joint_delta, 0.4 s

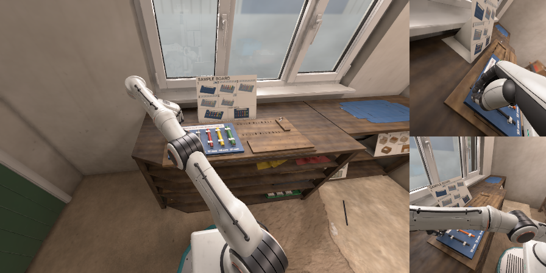R joints -32 59 25 -90 141 52, 718 255 65, 1 -1 -100, 13 -99 1, 0, tips 25 64 174, 30 85 178, 6 77 176, -14 57 94, -31 56 84. Torso joints 284. Base. Head -7 42. Camera 25 148 577, 74 -9 -67, -12 -99 0

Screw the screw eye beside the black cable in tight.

R501500499497504494513t498484502i500498501m500509500r500500500l500500500 B500500500 E500500
